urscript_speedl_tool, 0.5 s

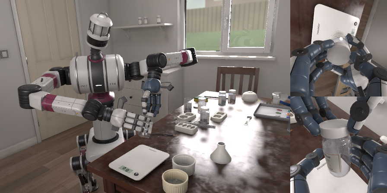R -17 375 869, 95 32 -6, 8 -41 -91, 52, tips 0 -39 145, 23 31 147, 0 31 147, -23 31 147. L 1 324 896, -20 89 -42, -43 -46 -78, 41, tips 0 30 144, 23 -17 146, 0 -29 146, -23 -17 146. Camera 1284, -1 27 96, 100 4 0

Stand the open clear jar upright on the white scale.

speedl(in_tool([0.000, 0.000, 0.000, 0.00, 0.00, 0.00]), a=5) # right
rq_move(198) # right
set_thumb([0.000, 0.073, -0.026]) # right
set_index([0.000, -0.037, -0.011]) # right
set_middle([0.000, -0.038, -0.011]) # right
set_ring([0.000, -0.039, -0.011]) # right
speedl(in_tool([0.000, 0.000, 0.000, 0.00, 0.00, 0.00]), a=5) # left
rq_move(202) # left
set_thumb([0.000, 0.000, 0.000]) # left
set_index([0.000, 0.000, 0.000]) # left
set_middle([0.000, 0.000, 0.000]) # left
set_ring([0.000, 0.000, 0.000]) # left
